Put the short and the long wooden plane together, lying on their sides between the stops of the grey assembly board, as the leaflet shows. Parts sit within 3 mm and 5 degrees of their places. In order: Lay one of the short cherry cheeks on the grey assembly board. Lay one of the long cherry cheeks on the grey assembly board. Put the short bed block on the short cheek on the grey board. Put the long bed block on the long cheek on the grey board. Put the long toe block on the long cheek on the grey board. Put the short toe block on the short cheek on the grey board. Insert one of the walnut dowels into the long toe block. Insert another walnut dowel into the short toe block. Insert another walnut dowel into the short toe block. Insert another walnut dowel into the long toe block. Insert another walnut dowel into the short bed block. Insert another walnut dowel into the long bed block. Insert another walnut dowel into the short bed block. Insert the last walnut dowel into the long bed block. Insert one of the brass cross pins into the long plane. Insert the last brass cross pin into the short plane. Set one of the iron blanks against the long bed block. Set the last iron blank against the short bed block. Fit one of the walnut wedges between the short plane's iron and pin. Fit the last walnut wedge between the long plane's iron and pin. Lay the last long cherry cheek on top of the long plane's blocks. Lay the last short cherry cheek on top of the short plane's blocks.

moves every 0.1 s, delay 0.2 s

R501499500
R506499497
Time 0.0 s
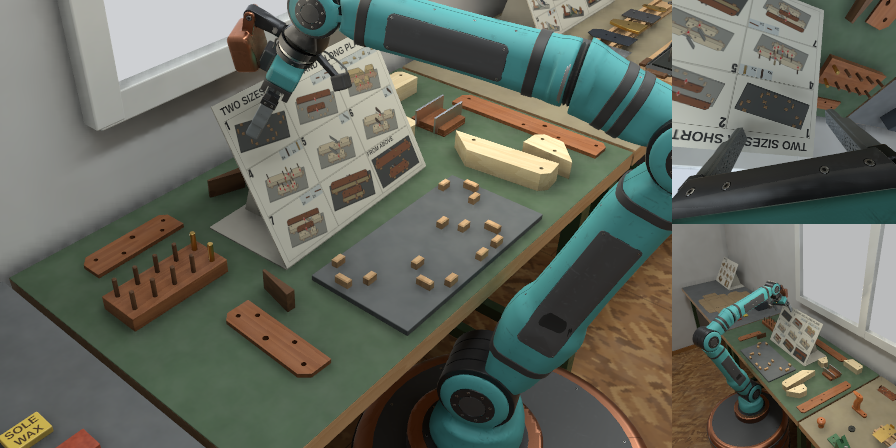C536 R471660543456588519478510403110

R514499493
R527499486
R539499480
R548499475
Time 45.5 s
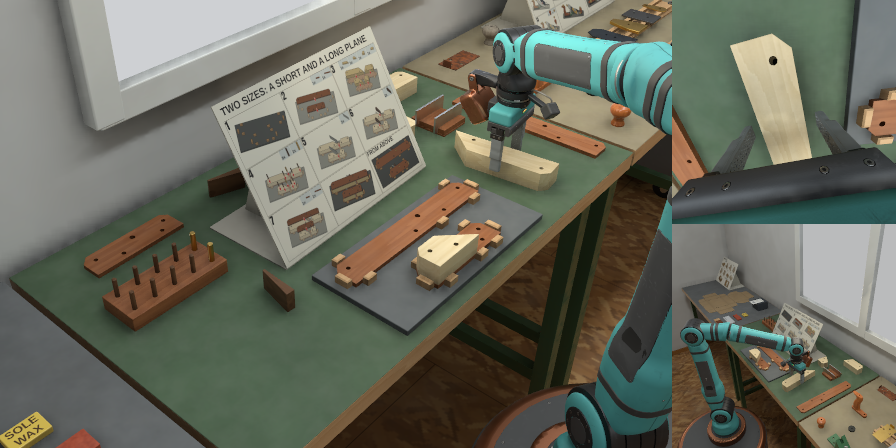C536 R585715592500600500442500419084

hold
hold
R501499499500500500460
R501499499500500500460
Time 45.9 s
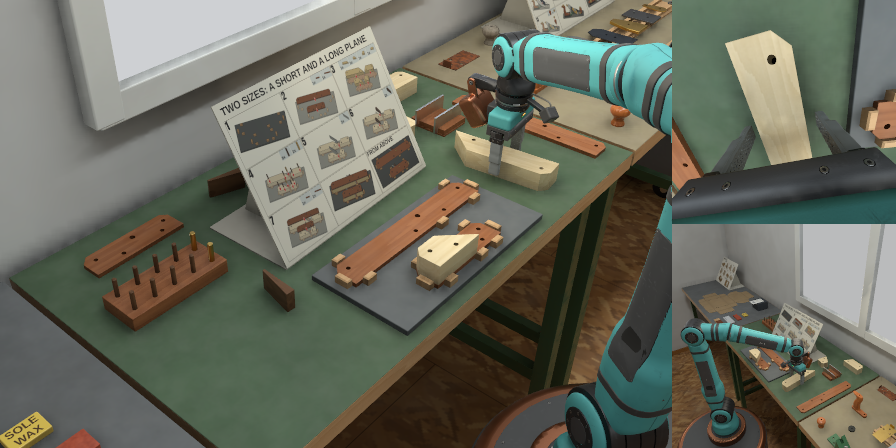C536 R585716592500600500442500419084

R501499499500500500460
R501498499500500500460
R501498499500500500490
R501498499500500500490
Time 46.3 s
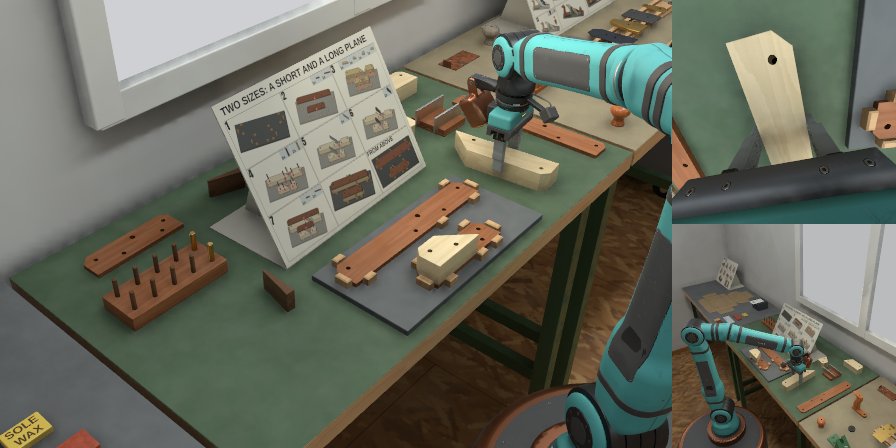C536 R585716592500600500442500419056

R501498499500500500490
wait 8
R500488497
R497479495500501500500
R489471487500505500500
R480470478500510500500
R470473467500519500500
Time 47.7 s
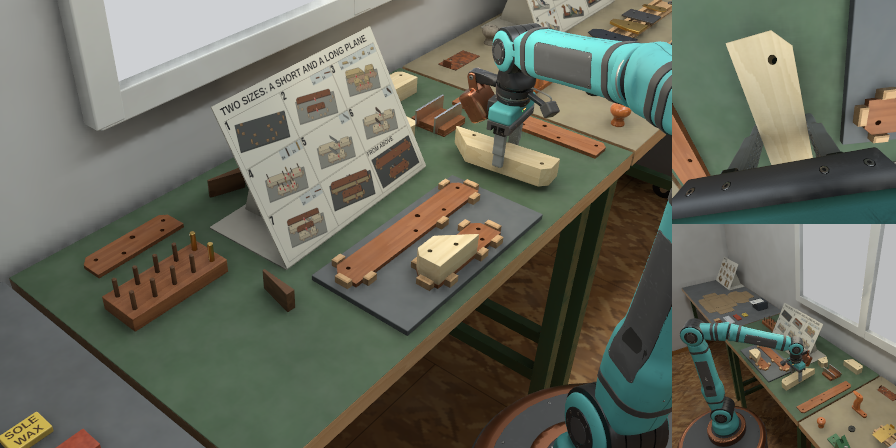C536 R584710591500600500440500420056

R464477459500526500500
R460482456500531500500
R459484455500532501500
R458485455500533501500
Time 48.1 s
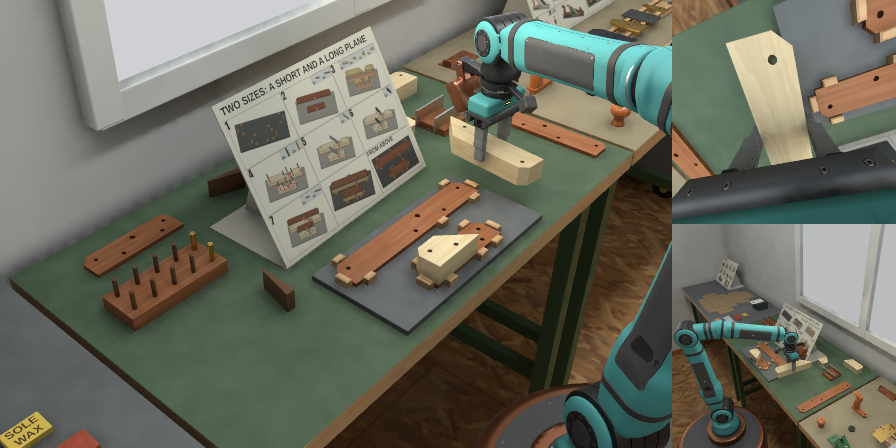C536 R571702577501600500419501441056

R458485454500533501500
R458485454500533501500
R459485454500533501500
R459486454499533501500
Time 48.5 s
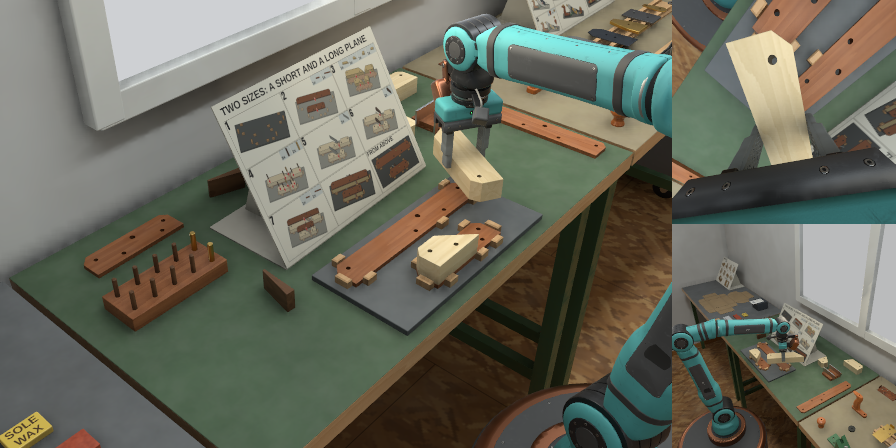C536 R555697561500600501402501480056

R458488455499533500500
R458491456499532500500
R459494456499531501500
R462498459499529501500
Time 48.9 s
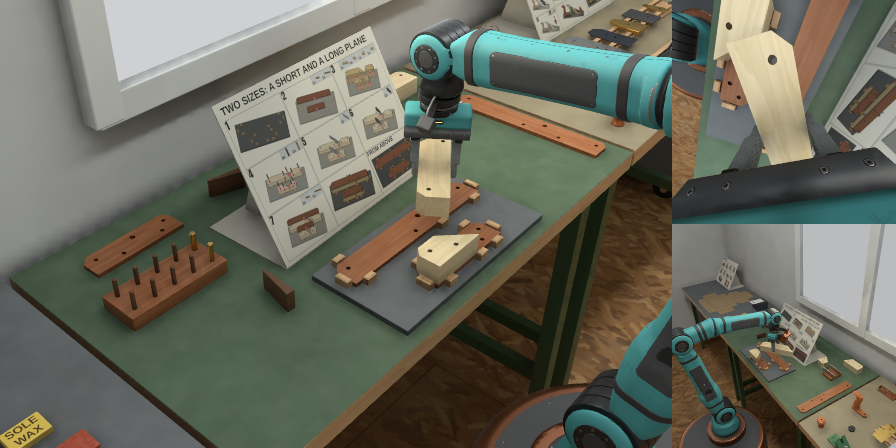C536 R540693544501600501403501522056

R466503462499527501500
R471509468499523500500
R476515473500518500500
R481521479500513500500
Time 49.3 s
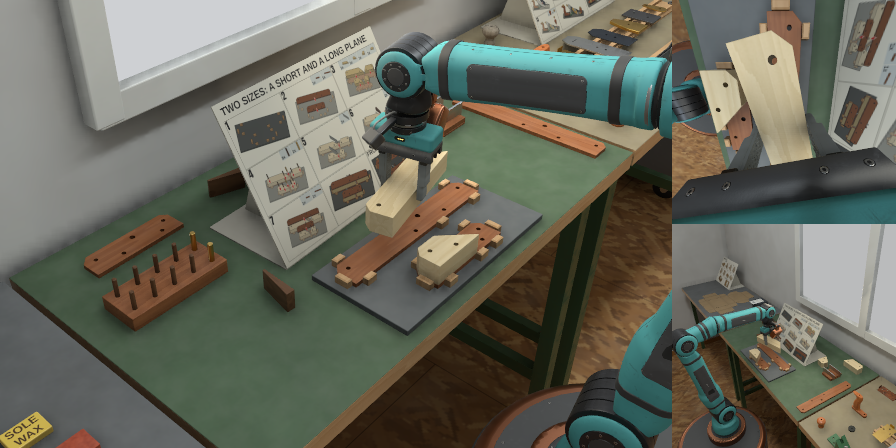C536 R527694530500600500416500555056

R486525485500509501500
R492525491499506501500
R497521496
R500512498
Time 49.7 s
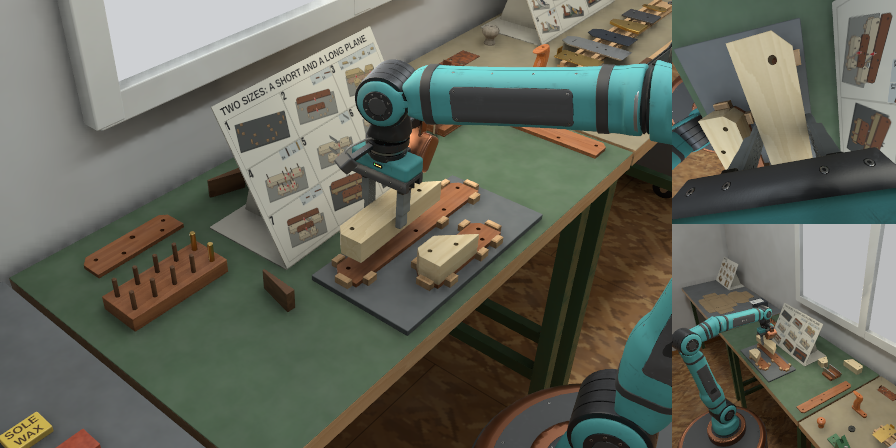C536 R521703524500600500424500566056

R501505499
hold
hold
hold
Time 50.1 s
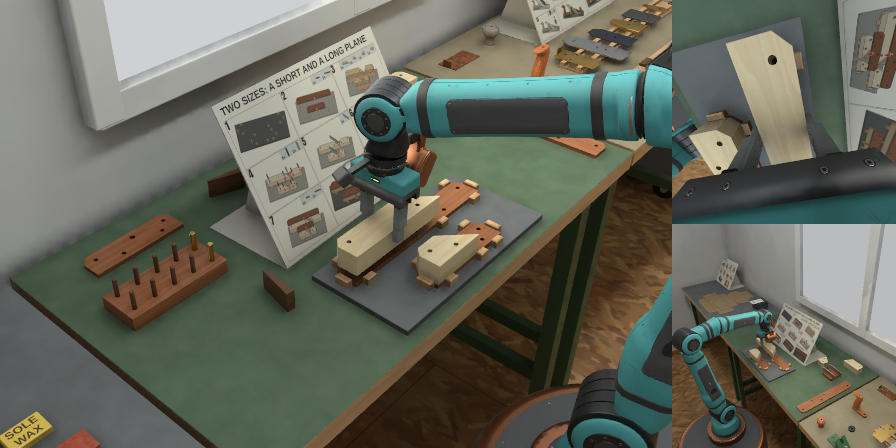C536 R520707523500600500425500566056

hold
hold
R501498501
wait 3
R501501499
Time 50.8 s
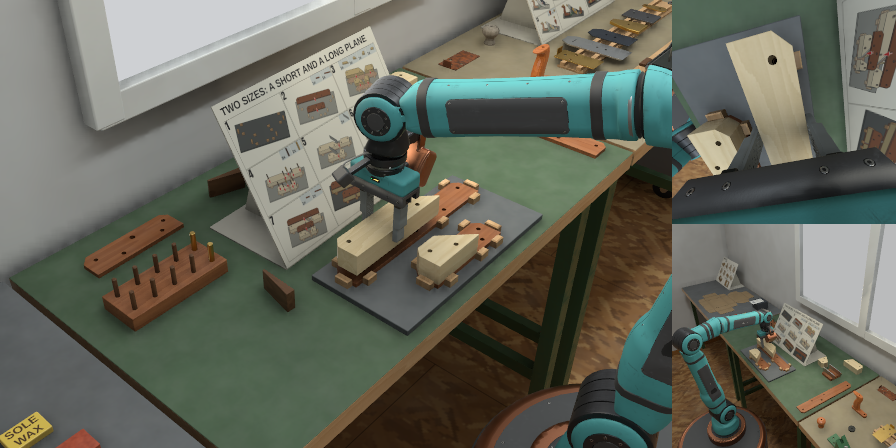C536 R520707524500600500425500566056

R500503499501501500500
R500505499
R500504499
R501504499
R501504500
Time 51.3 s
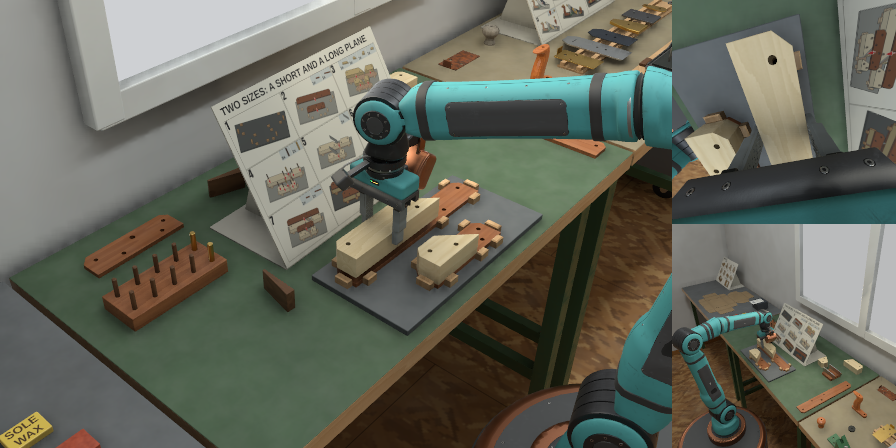C536 R520708524500600501426500567056

R501504500
R501503500
hold
hold
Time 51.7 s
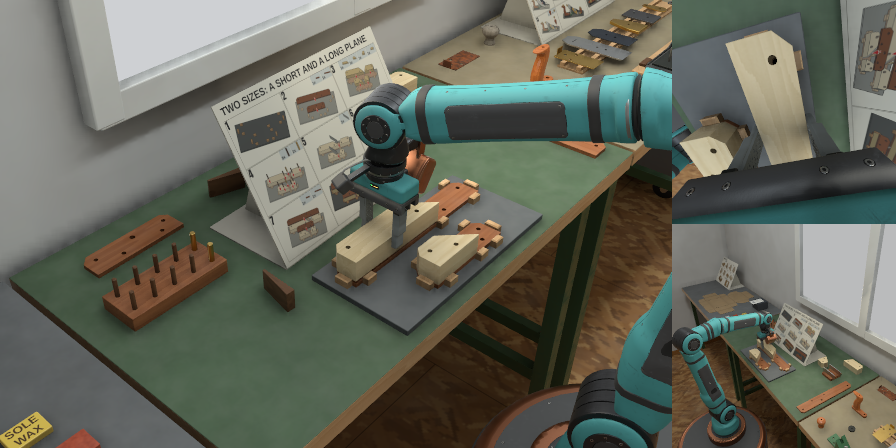C536 R520710524499600500426500567056

R501499499
R501496499
R501493499
R501490499
R501489500
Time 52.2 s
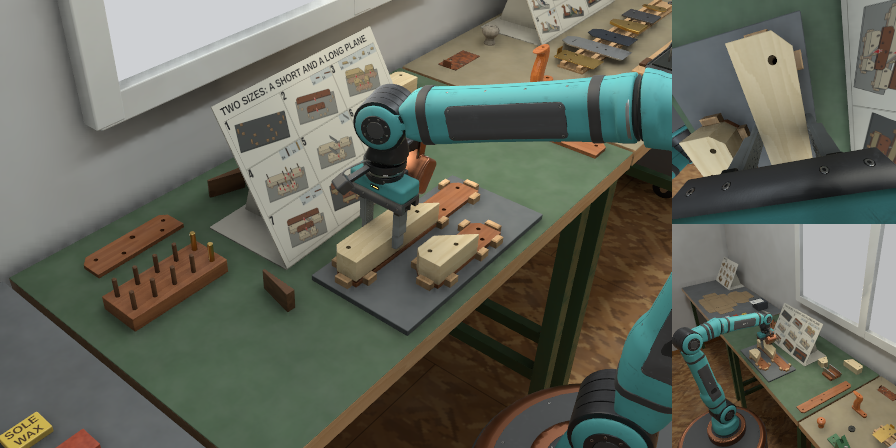C536 R520710524500600500426500567056

R501491500
R501494500
hold
hold
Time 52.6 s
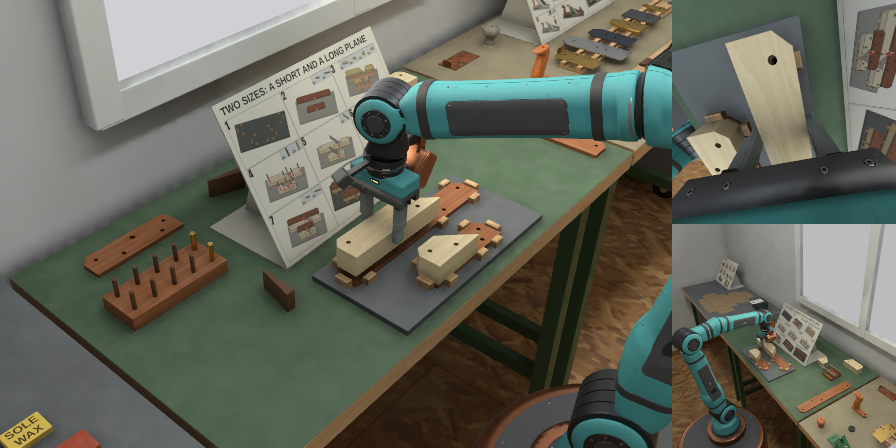C536 R520707524500600500426500567056

hold
R500500500500500499500
R500502500
R500504500
R501505499
R501504499
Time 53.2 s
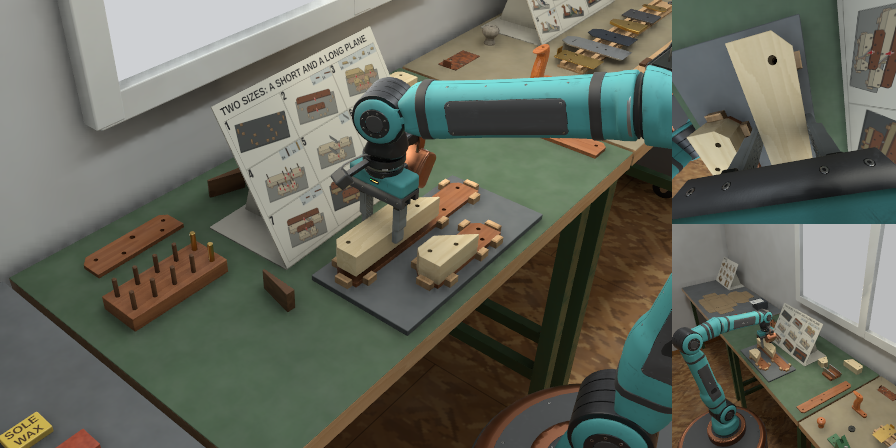C536 R520708524501600500426500567056

R501504500
R501503500
R501502500
R501501499
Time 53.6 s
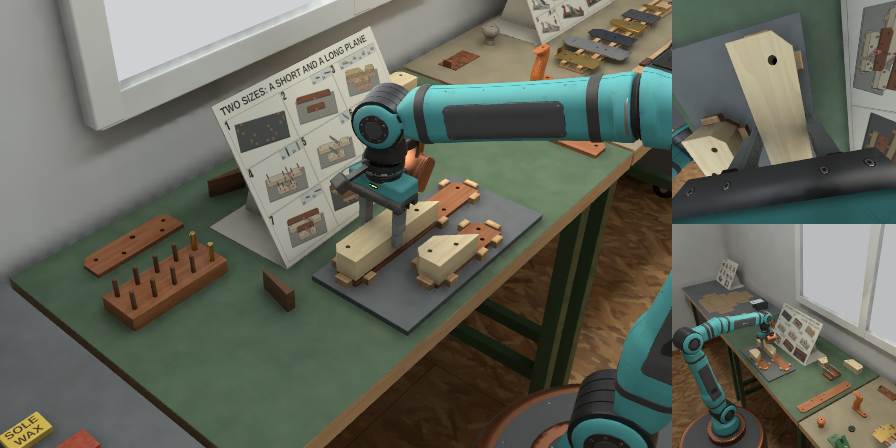C536 R520710524501600500426500567056

R501501499
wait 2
R501499499
R501496499
R501493499
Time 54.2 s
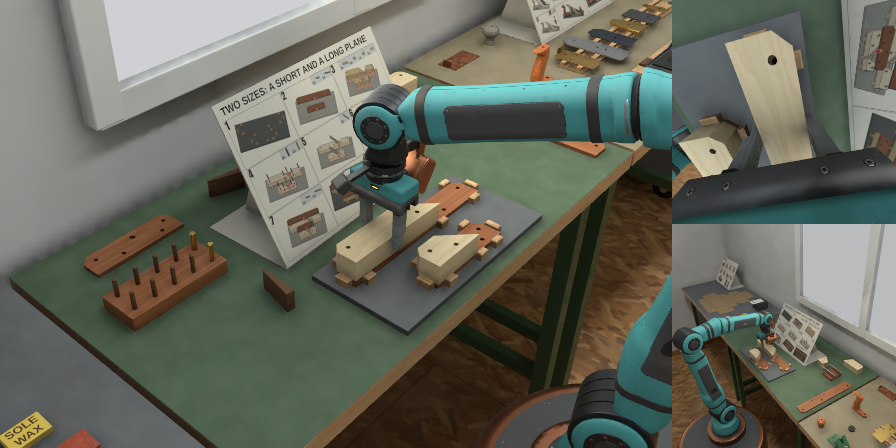C536 R520710524500600500426500567056

R501489500
R501489500
R501491500
hold
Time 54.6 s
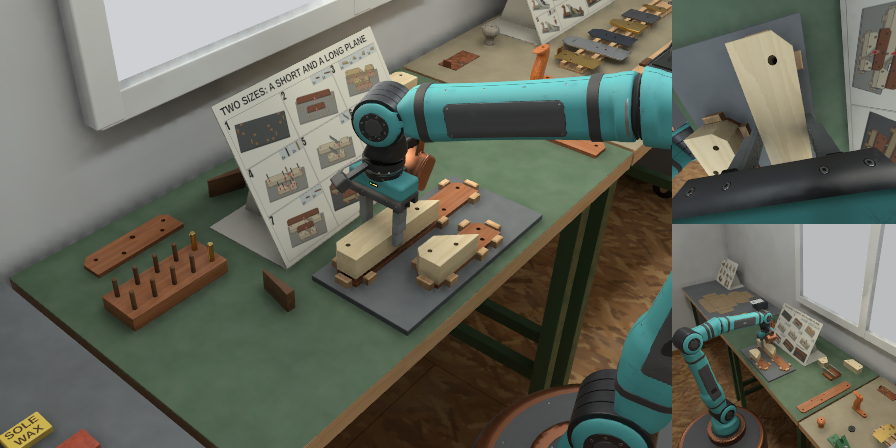C536 R520708524501600500426501567056

R501496500
hold
hold
hold
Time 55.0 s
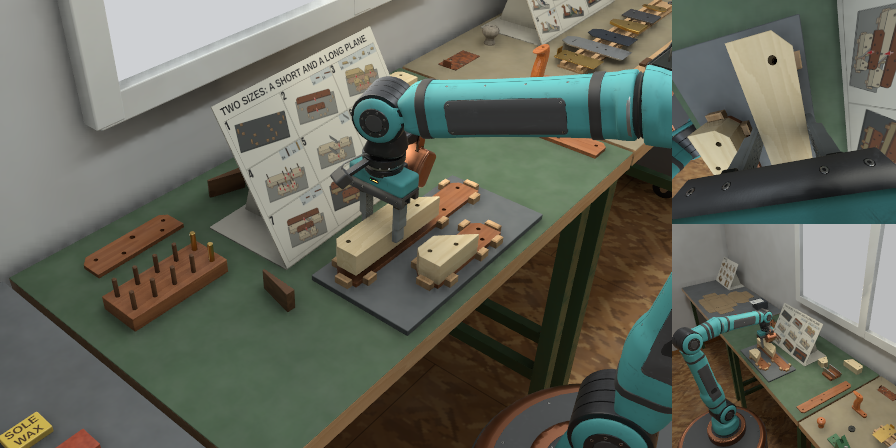C536 R520707524501600500426500567056

R501501499501500500500
R501503499
R501505499
R501504500
R501504500
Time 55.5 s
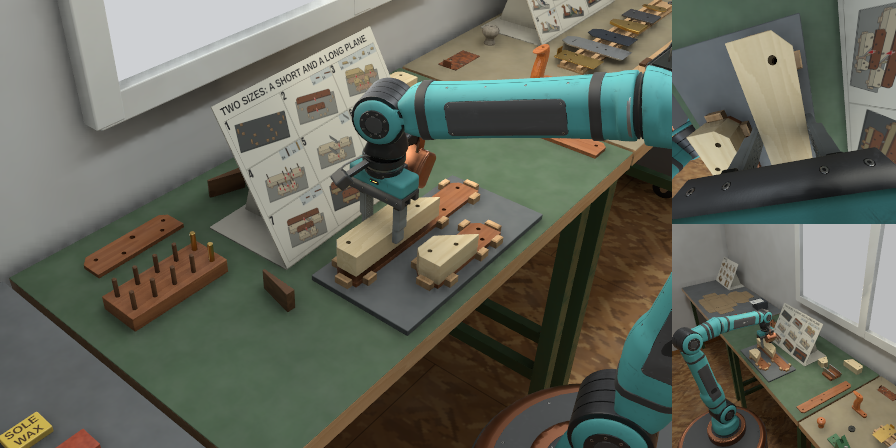C536 R520708524501600501426500567056

R501504499
R501503499
R501502499
hold
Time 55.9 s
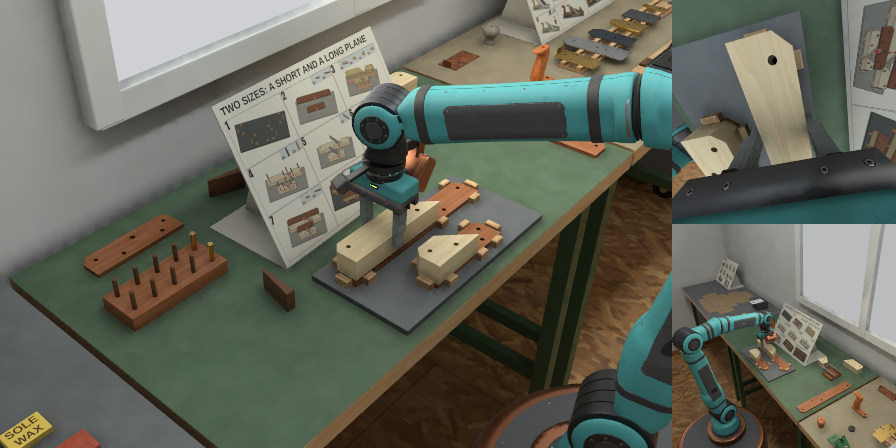C536 R520710524501600501426500567056

hold
R500499500500500500500
hold
hold
R501500500500500500511
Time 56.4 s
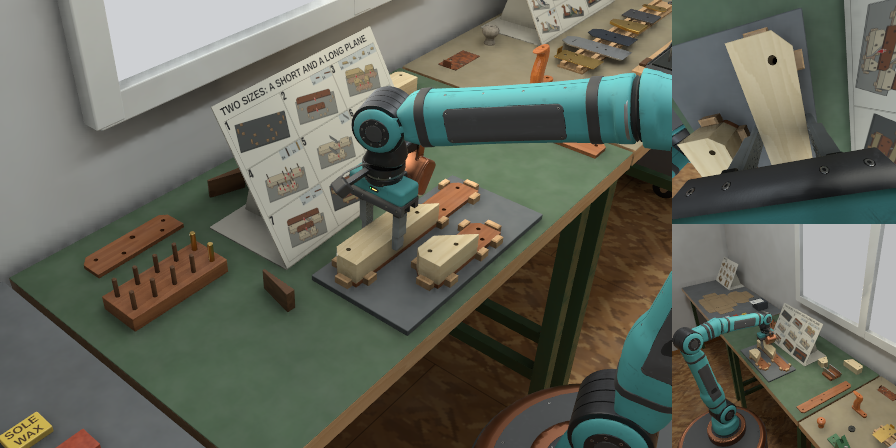C536 R520711524501600501425500567056

hold
hold
R501499499
hold
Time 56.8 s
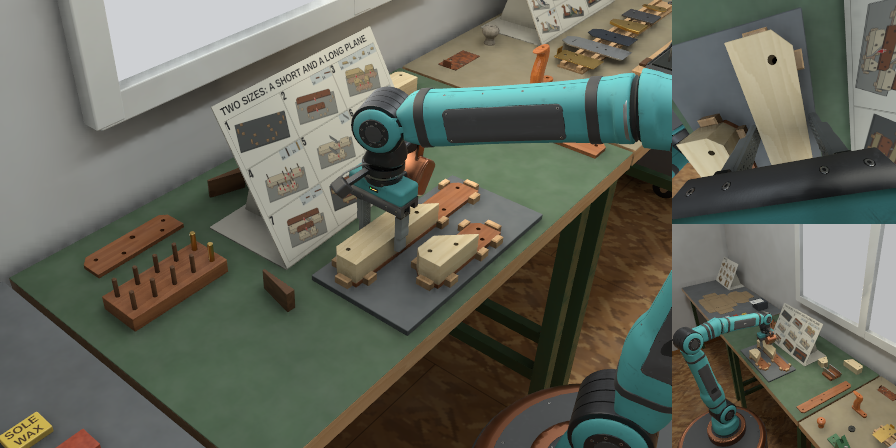C536 R520711524501600501425500567067

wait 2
R501489500
R501480501
R503471505
R507470511
R514473525
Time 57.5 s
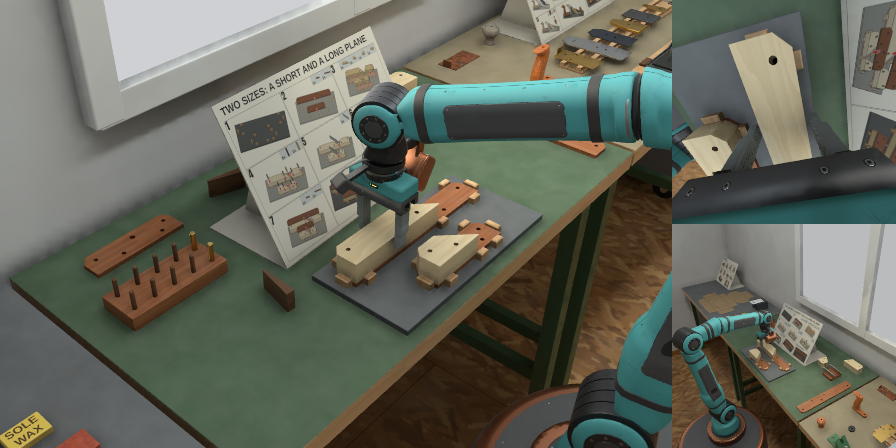C536 R520707524501600501425500567067

R521478539
R525483549
R527485553500500500517
R528486554
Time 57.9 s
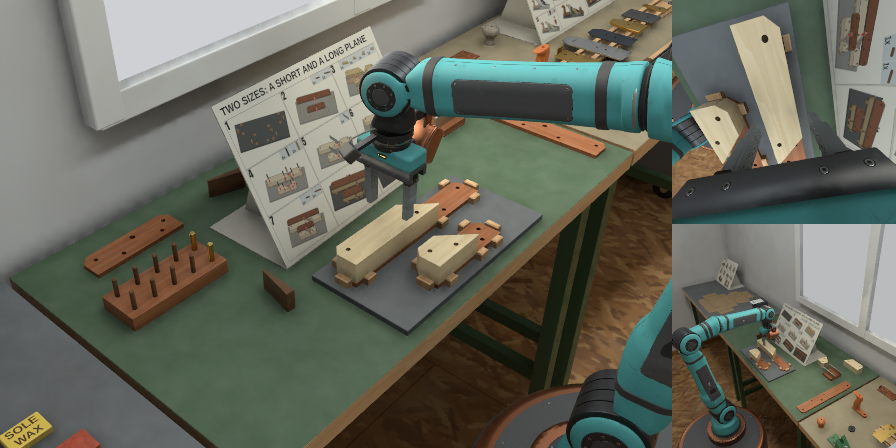C536 R526697534501600501425500567067

R528486555
R526486555
R525487556
R524486556
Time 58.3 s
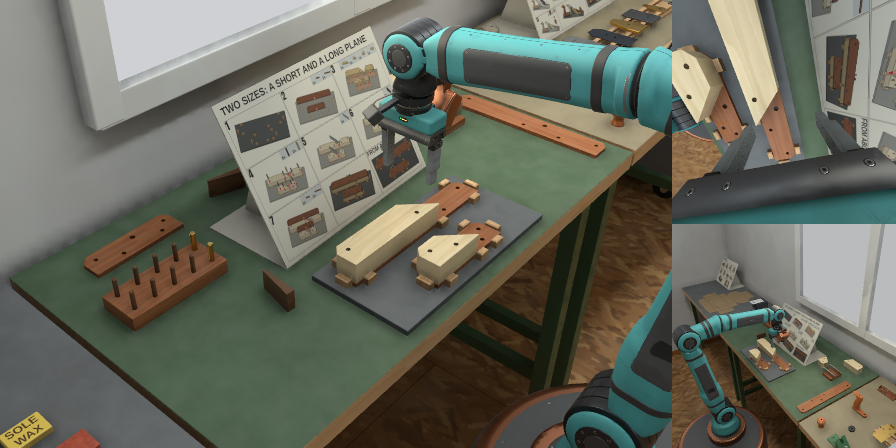C536 R535692554501600500425500567084

R523485557
R520485557
R518485558
R516487558
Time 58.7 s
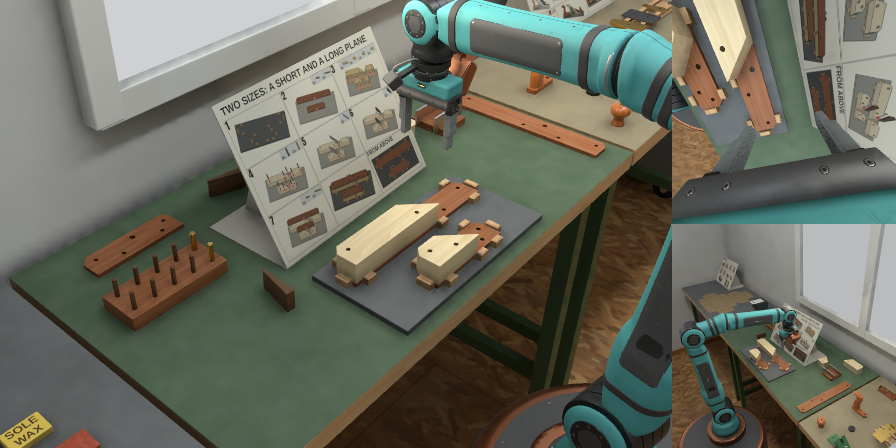C536 R544687575501600500425500567084

R513489559
R509492560500500500500
R504496561
R500500562
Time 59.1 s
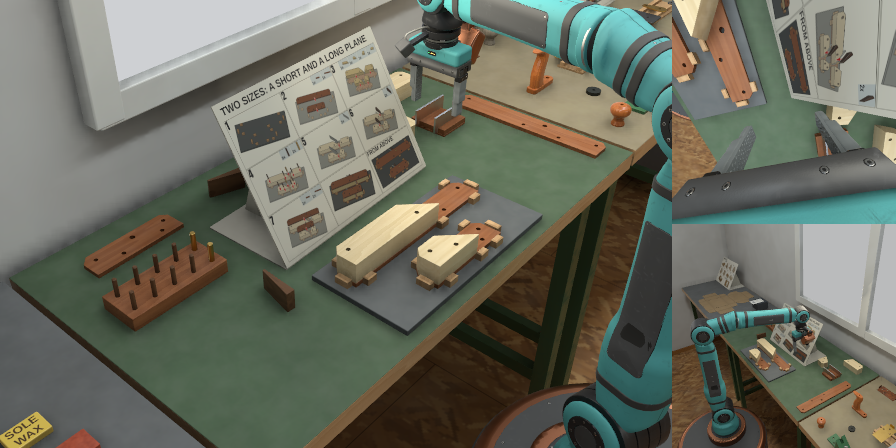C536 R549682597501600500425500567084

R496504561
R492507560
R489510559
R487512558
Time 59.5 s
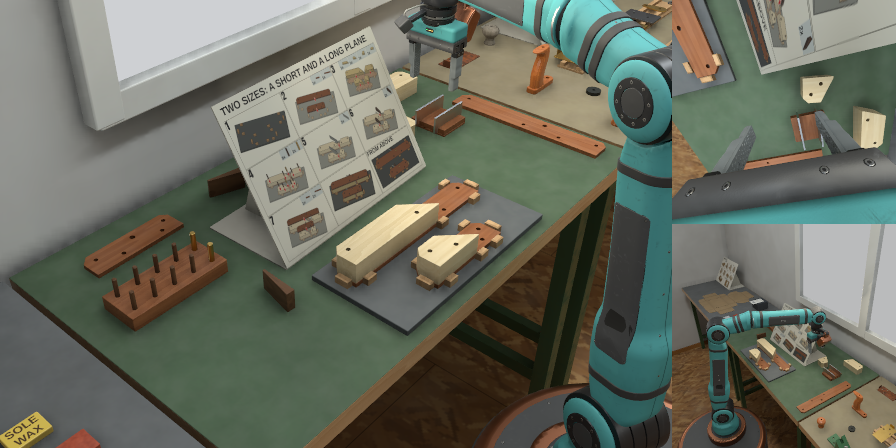C536 R549683620501600500425501567084

R486514557
R485515556500500501500
R484515556
R483515556
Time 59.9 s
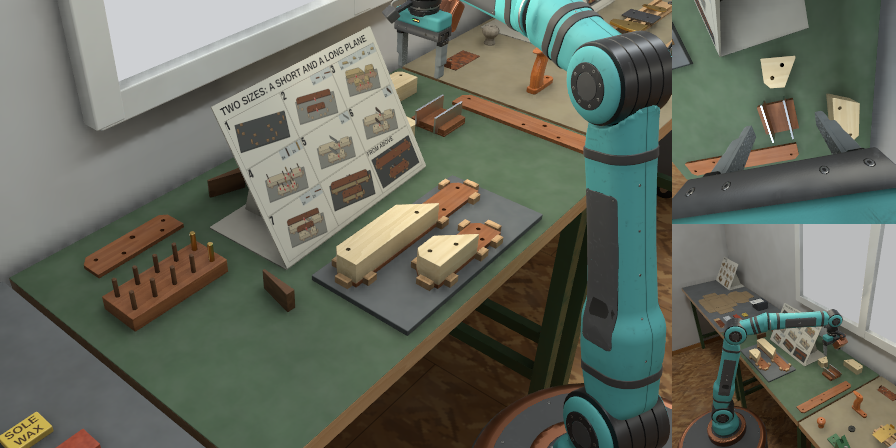C536 R544688642501600500425501567084

R483516555
R484519550
R487522542
R492521527
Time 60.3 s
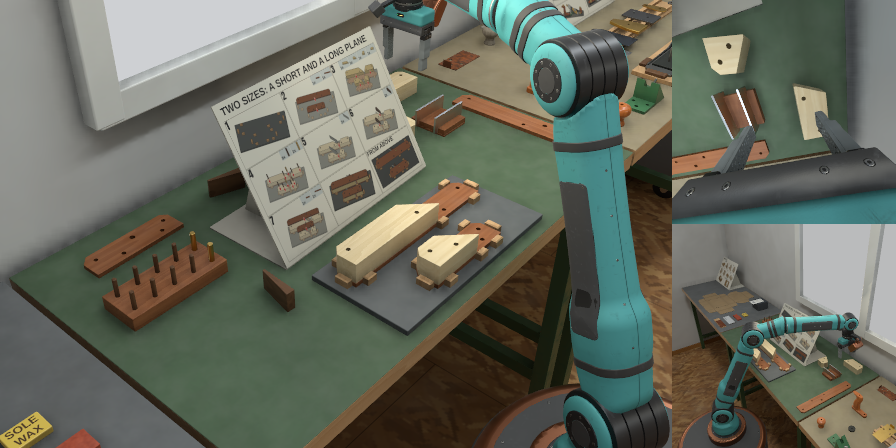C536 R537694664500600499425501567084

R497518514
R500511503
R500504500
hold
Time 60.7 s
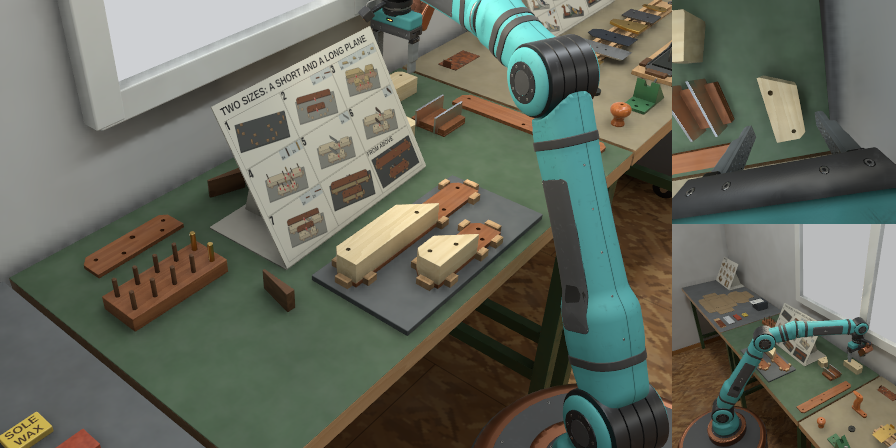C536 R534702674500600499425501567084

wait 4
R501498498
hold
hold
hold
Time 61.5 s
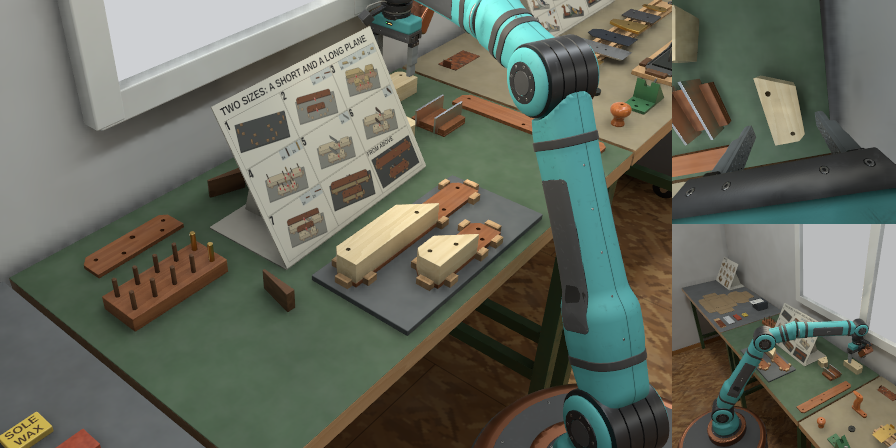C536 R534703673500600500425500567084

R501504499
R501509498
R500516498
R500518498
R500519498
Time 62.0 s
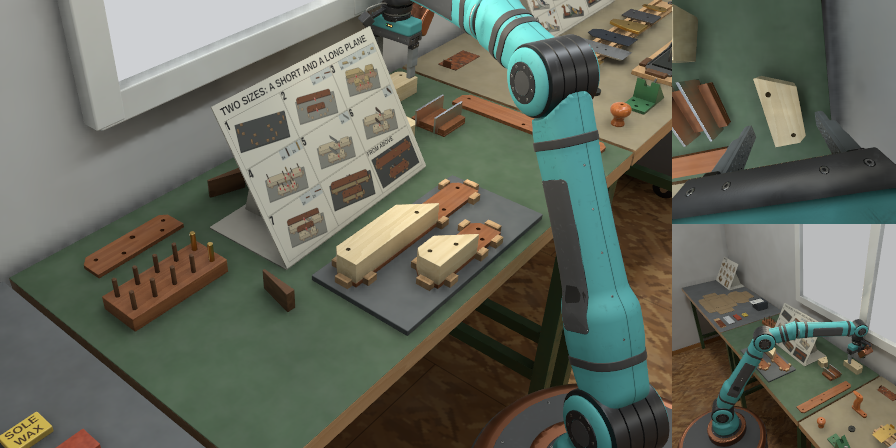C536 R534706673500600500425500567084

R501517499
R501513499
R501510499
R501505499
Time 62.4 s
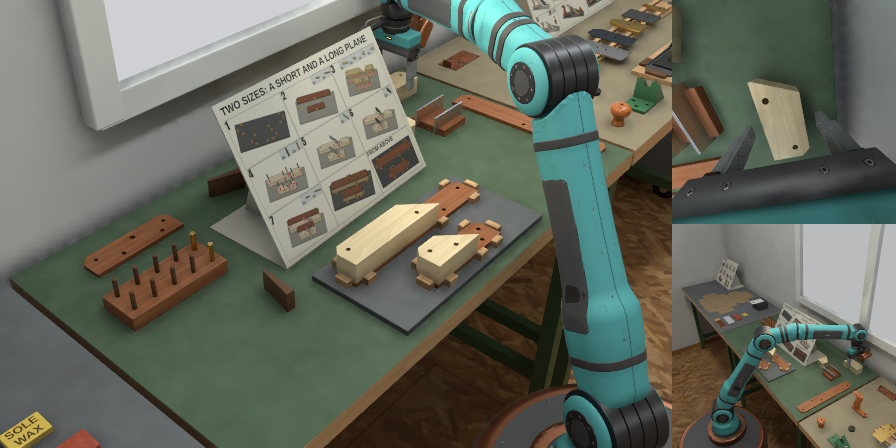C536 R534713673500600500425500567084

R500503499
hold
hold
hold
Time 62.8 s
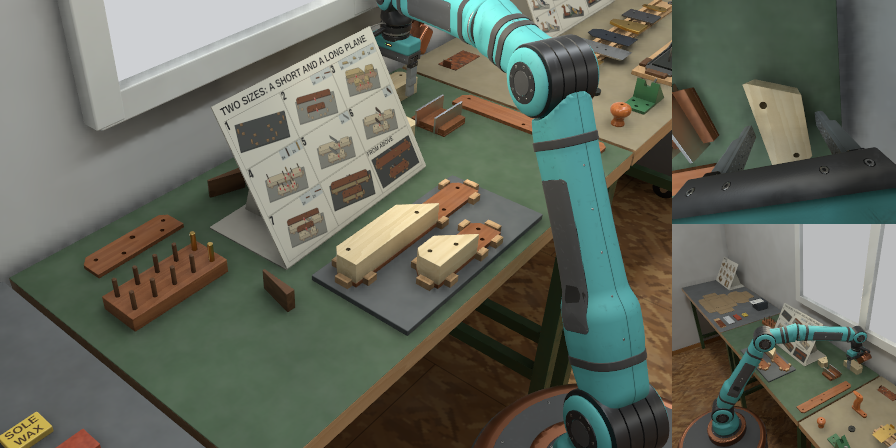C536 R534716673500600500425500567084

R501498499501500500460
R501498499501500500460
R501498498500500500460
R501498499500500500490
